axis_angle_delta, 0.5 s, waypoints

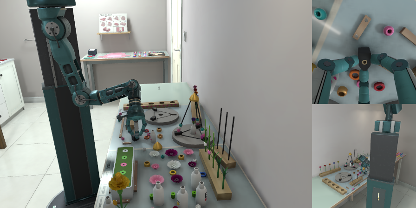R 272 285 31, 0 0 -100, -95 31 0, 22, tips 0 -18 152, 18 10 153, -17 10 153. Base. Camera 1307 -66 620, -85 38 -36, 42 91 -3

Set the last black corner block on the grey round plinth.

position: 0.1 1.0 3.8; rotation: 0.53 0.13 -0.84 8.8; gripper: 0.8; thumb: 0.0 1.1 -0.5; index: -1.3 -0.8 -0.7; middle: 0.2 -0.2 -0.1
base: 0.0 0.0 0.0
